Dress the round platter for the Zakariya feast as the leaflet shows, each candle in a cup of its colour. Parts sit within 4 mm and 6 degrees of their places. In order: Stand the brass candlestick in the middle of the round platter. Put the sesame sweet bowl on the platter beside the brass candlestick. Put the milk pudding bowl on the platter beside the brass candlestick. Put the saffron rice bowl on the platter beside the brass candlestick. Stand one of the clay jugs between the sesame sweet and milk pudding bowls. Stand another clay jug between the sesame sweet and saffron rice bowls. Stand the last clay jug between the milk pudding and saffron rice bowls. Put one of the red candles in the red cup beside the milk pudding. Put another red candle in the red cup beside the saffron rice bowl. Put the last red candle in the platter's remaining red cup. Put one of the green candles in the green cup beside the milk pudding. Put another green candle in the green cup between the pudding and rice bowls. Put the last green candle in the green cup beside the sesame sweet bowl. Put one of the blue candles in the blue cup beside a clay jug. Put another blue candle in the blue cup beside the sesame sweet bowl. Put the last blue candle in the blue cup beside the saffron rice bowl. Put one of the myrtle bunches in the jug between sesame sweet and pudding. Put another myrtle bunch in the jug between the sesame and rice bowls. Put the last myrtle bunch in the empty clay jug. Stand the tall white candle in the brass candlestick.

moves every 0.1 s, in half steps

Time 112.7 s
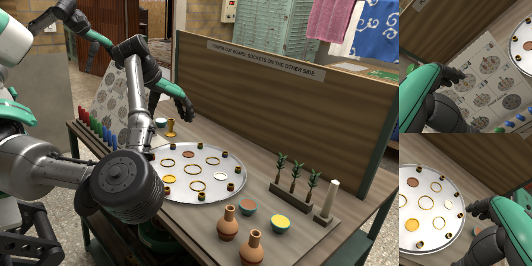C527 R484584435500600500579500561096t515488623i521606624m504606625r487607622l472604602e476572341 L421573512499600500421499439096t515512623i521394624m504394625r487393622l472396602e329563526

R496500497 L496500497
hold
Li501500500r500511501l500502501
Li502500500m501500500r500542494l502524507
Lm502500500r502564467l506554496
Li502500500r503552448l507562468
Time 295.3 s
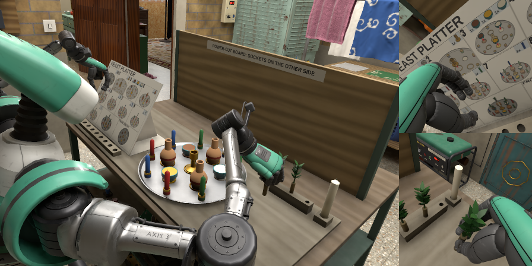C527 R556617424519591536589499455006t515534625i523553625m506555625r490541561l479540555e519595336 L405603541499600499433498425025t515473624i523433626m507433625r490460566l478461560e325597490

R433480527498480502500e501484508
R439478538498480502500
R445476550498480502500
R451476561498478502500
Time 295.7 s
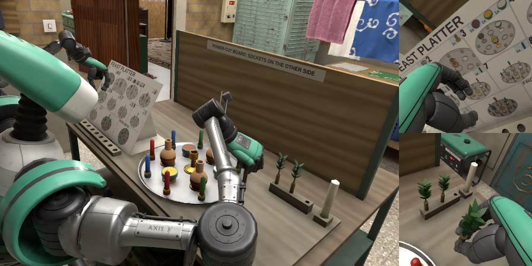C527 R542613432513592537595499468006t515534625i523553625m506555625r490541561l479540555e520592340 L405603541499600499433498425025t515473624i523433626m507433625r490460566l478461560e325597490

R459474574498478502500
R463474585498476502500
R468474594500476500500
R471474597500476500500
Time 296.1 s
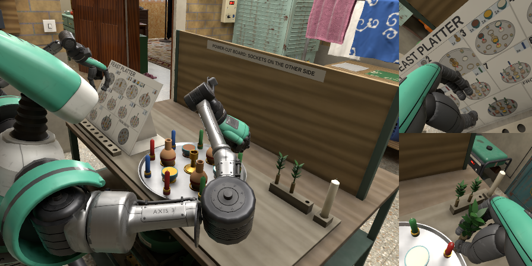C527 R535608448506593537599500483006t515534625i523553625m506555625r490541561l479540555e520589356 L405603541499600499433498425025t515473624i523433626m507433625r490460566l478461560e325597490

R475474599500478500500
R479474602500480500500
R479474602500482500500
R479474602500484500500
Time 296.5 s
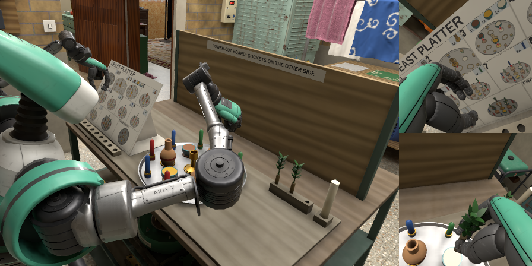C527 R529602472499593536600501501006t515534625i523553625m506555625r490541561l479540555e516585374 L405603541499600499433498425025t515473624i523433626m507433625r490460566l478461560e325597490

R480478594500486500500
R484484584500488500500
R488492561502492498500
R494502537502496498500
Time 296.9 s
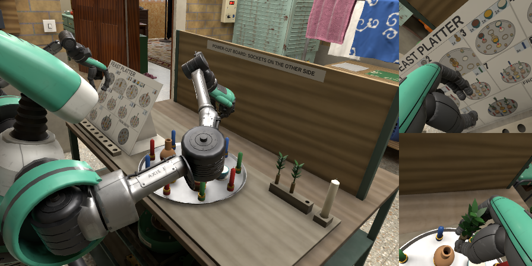C527 R524599490496594535599501510006t515534625i523553625m506555625r490541561l479540555e509582389 L405603541499600499433498425025t515473624i523433626m507433625r490460566l478461560e325597490

R499504516
R501502504
hold
hold
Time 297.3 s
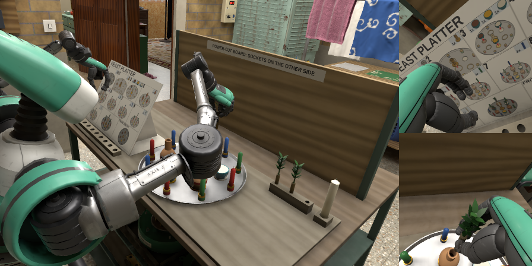C527 R524599492496593536599501511006t515534625i523553625m506555625r490541561l479540555e508582391 L405603541499600499433498425025t515473624i523433626m507433625r490460566l478461560e325597490

R500520500502500498500
R498540502504500499500
R500544500504500499500
R500538500504500499500
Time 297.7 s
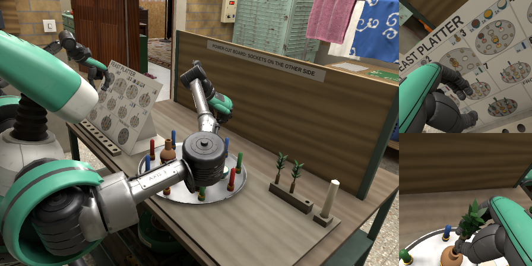C527 R524606493497593538599499511006t515534625i523553625m506555625r490541561l479540555e509585389 L405603541499600499433498425025t515473624i523433626m507433625r490460566l478461560e325597490

R500530500
R498524500
R500524500
R500528500
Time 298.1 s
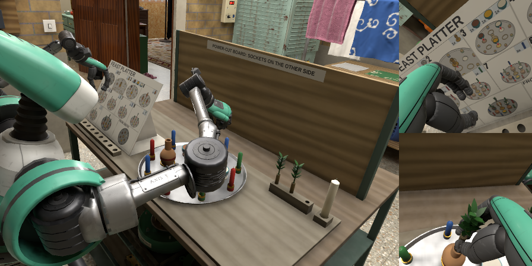C527 R524613493497592539599499511006t515534625i523553625m506555625r490541561l479540555e511588388 L405603541499600499433498425025t515473624i523433626m507433625r490460566l478461560e325597490

R500532498
R500530498
R500520500
R498510500
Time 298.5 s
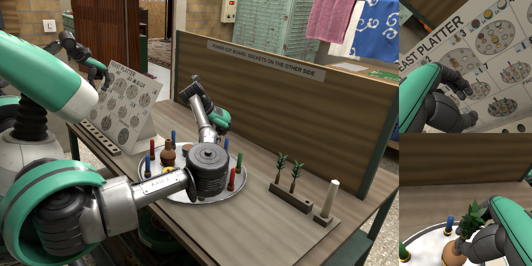C527 R524618493497592539599499511006t515534625i523553625m506555625r490541561l479540555e512591388 L405603541499600499433498425025t515473624i523433626m507433625r490460566l478461560e325597490

hold
R500500500
hold
hold
R498498498500498498500t499503499m500497499
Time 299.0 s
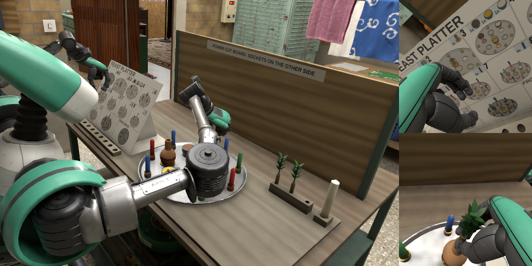C527 R524619493497592539599499511006t515534625i523553625m506555625r490541561l479540555e512591388 L405603541499600499433498425025t515473624i523433626m507433625r490460566l478461560e325597490

R498498498503498496500t500501500i500499500m500499500
R498500498t500499500i500501500m500501500
Rt500499500i500502500m500501500
Rt500498500i500503500m500502500
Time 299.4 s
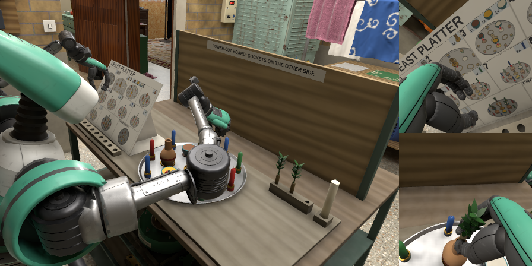C527 R524619493498592540599497512008t515532625i523555625m506556626r490541561l479540555e512591387 L405603541499600499433498425025t515473624i523433626m507433625r490460566l478461560e325597490

Rt500497500i500503500m500503500
Rt500495500i500507500m500508500r500500501l500500501
R500498500t500494500i500511500m500510500r500500502l500500502
Rt500496500r500500504
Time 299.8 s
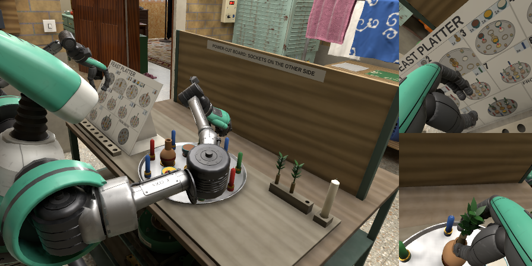C527 R524619493498592540599497511022t515527625i523563625m506565626r490541562l478540556e512591387 L405603541499600499433498425025t515473624i523433626m507433625r490460566l478461560e325597490

R500498498t500499500r500499503l500500502
R504498489r500500502l500500502
R508496479r500500502
R509494469
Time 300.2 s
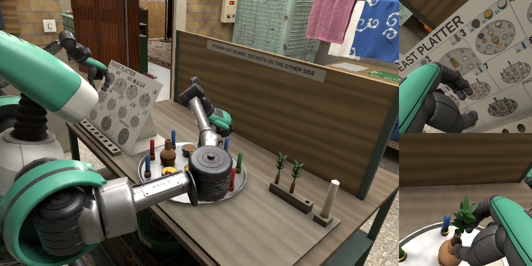C527 R525618490498592540599497511025t515527625i523567625m506567626r490540565l478540558e513591385 L405603541499600499433498425025t515473624i523433626m507433625r490460566l478461560e325597490

R513492462l501499501
R512494467
R508496477
R504498489 L500500500
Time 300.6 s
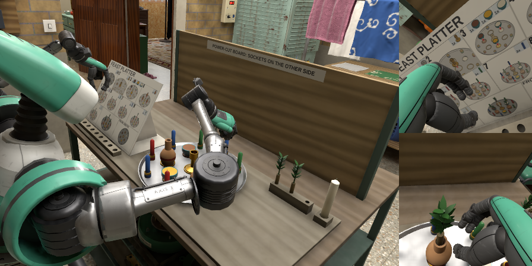C527 R527617484498592540599497511025t515527625i523567625m506567626r490540566l479539559e516591378 L405603541499600499433498425025t515473624i523433626m507433625r490460566l478461560e325597490

hold
hold
R501486492
R506476479t500501500i500499501m500499500
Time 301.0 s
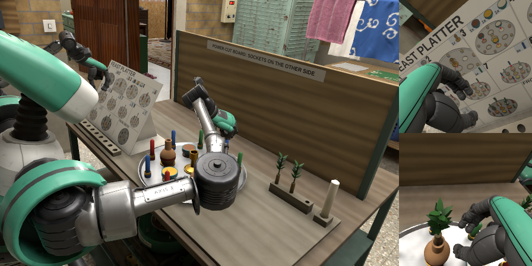C527 R528615482498592540599497512025t515527625i523567625m506567626r490540566l479539559e516591377 L405603541499600499433498425025t515473624i523433626m507433625r490460566l478461560e325597490

R516480454i500499501
R524494431500502500500i500499500
R531506414
R534516406502502502500
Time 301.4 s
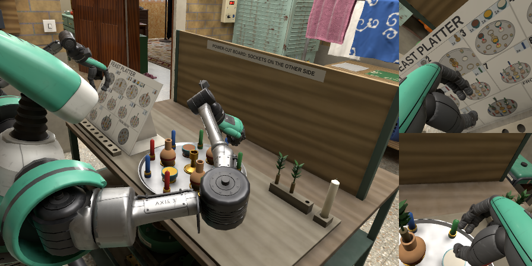C527 R533615467499592540599497510024t515528625i523566625m506566626r490540566l479539559e520591364 L405603541499600499433498425025t515473624i523433626m507433625r490460566l478461560e325597490

R534522404
R534524404500504502500
R536524407500504502500
R542526410500504502500
